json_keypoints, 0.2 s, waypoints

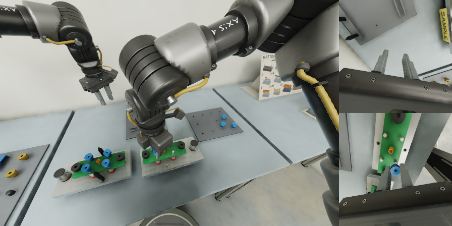R 324 51 1000, 0 -1 -100, -72 -69 0, 21. L 549 301 1040, 0 0 -100, -92 39 0, 34. Base. Head 1 43. Camera 132 3 1352, 73 1 -68, 2 -100 0
{"right": {"points": [323.4, 51.8, 1119.7, 338.5, 65.5, 999.6, 308.8, 36.8, 999.7]}, "left": {"points": [548.9, 300.8, 1160.2, 524.5, 311.5, 1040.1, 574.2, 290.1, 1040.3]}, "base": [0.0, 0.0, 0.000], "head": [0.020, 0.751]}

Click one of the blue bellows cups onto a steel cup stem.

{"right": {"points": [323.6, 51.2, 1114.5, 331.2, 58.3, 994.6, 316.4, 44.1, 994.5]}, "left": {"points": [549.6, 299.5, 1160.2, 525.2, 310.3, 1040.1, 574.9, 288.9, 1040.2]}, "head": [0.017, 0.750]}
